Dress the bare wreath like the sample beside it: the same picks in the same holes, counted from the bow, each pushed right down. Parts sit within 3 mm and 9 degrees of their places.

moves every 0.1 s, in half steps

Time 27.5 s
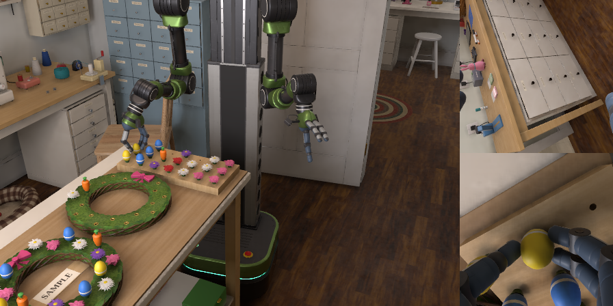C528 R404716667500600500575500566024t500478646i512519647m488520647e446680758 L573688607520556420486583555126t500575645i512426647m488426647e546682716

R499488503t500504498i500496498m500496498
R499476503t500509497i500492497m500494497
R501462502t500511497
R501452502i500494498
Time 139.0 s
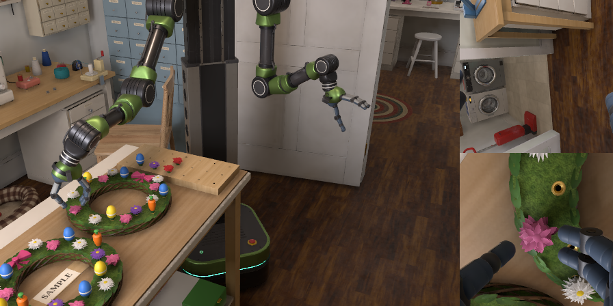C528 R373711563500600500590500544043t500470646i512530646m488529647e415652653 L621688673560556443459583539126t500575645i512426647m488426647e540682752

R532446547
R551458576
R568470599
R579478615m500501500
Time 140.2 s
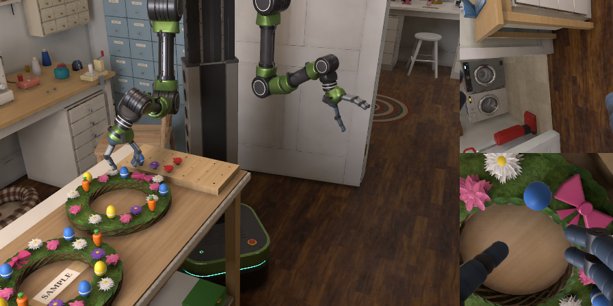C528 R407703612500600500590500544052t500465646i512534646m488534647e434679697 L622688673560556443459583539126t500575645i512426647m488426647e540682751

R585502625
R585504625
R581506621
R570510605
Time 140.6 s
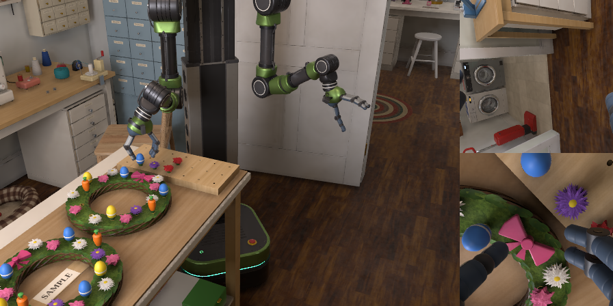C528 R419704628500600500590500544052t500465646i512534646m488534647e437682715 L622688673560556443459583539126t500575645i512426647m488426647e540682751

R555510584
R534508555
hold
hold
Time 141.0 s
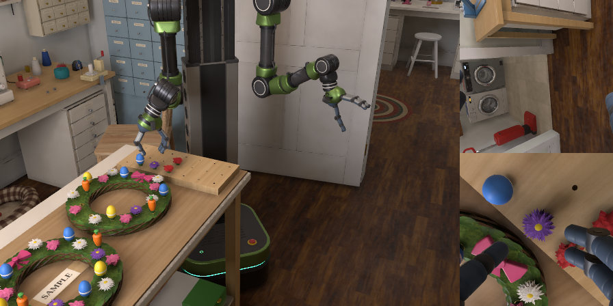C528 R426705639500600500590500544052t500465646i512534646m488534647e436681726 L622688673560556443459583539126t500575645i512426647m488426647e540682751

R502500504
hold
hold
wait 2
R498500502
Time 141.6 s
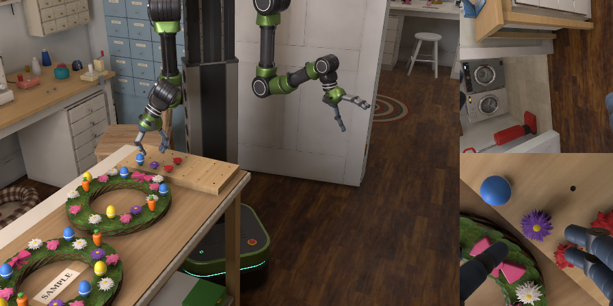C528 R426705639500600501590500544052t500465646i512534646m488534647e436681726 L622688673560556443459583539126t500575645i512426647m488426647e540682751

R498502502
hold
hold
hold
hold
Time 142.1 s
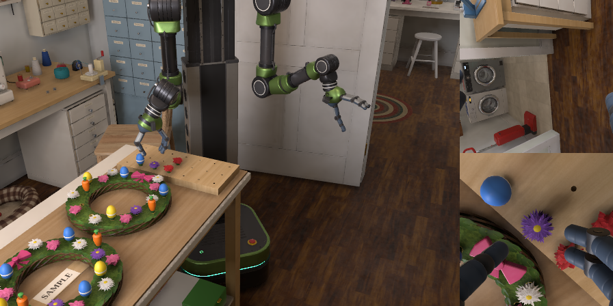C528 R426706639500600501590500544052t500465646i512534646m488534647e436681726 L622688673560556443459583539126t500575645i512426647m488426647e540682751

R500530504t500505500i500495500m500495500
R500558504498500500500
R500576504t500505500i500495500m500495500
R498572502t500505500i500495500m500495500
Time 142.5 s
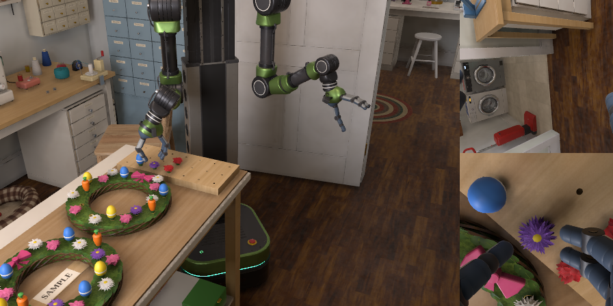C528 R426714639500600500590500544042t500470646i512529646m488529647e436681729 L622688673560556443459583539126t500575645i512426647m488426647e540682751

R498550502t500505500i500495500m500495500
Rt500505500i500495500m500494500
Rt500505500i500495500m500495500
Rt500505500i500495500m500494500
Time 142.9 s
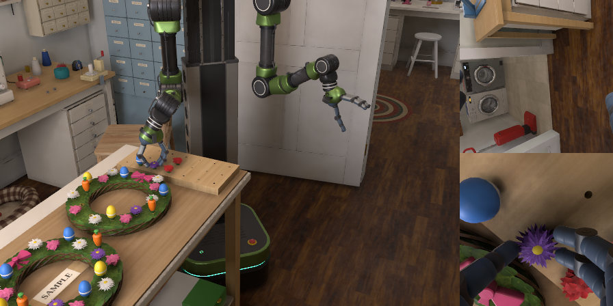C528 R426718639500600500590500544032t500475646i512524646m488524647e436681731 L622688673560556443459583539126t500575645i512426647m488426647e540682751

R500496502t500500499i500495500m500499500
R500490502t500502499i500499500m500498499
R500476502t500507498i500497499m500495498
R500462502t500513496i500494497m500491497
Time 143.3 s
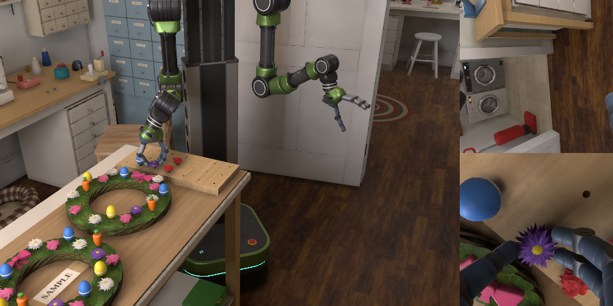C528 R426717639500600500590500544029t500476645i512522647m488523647e436681731 L622688673560556443459583539126t500575645i512426647m488426647e540682751

R500452502t500515496i500491497m500489497
R498444500t500513496
R494432496i500490497
R486420487
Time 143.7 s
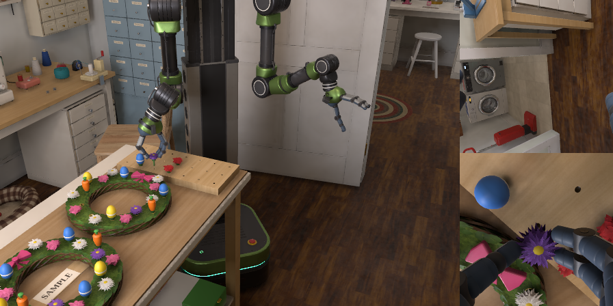C528 R426708639500600500590500544028t500478645i512522646m488523647e436681728 L622688673560556443459583539126t500575645i512426647m488426647e540682751

R475420473
R462430456
R446452438
R433474423
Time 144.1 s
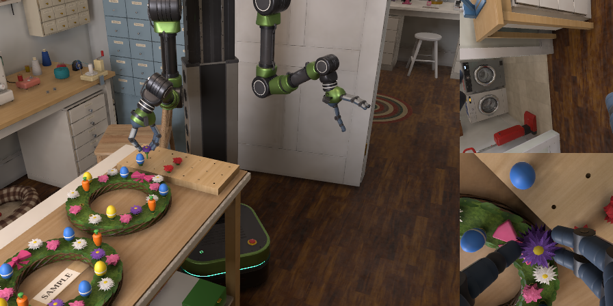C528 R420698632500600500590500544028t500478645i512522646m488523647e437682718 L622688673560556443459583539126t500575645i512426647m488426647e540682751

R422488409
R414494401
R408496394
R406498390
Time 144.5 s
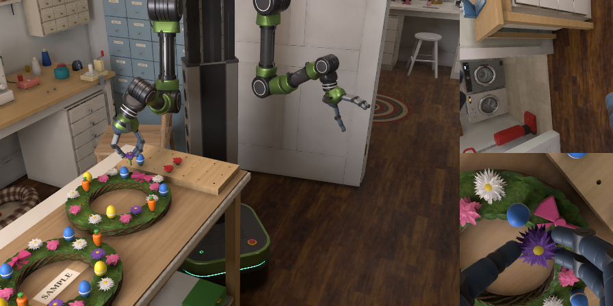C528 R409697618501600500590499544028t500478645i512522646m488523647e435680702 L622688673560556443459583539126t500575645i512426647m488426647e540682751

R406498390
R406498390
R408498390
R408498390
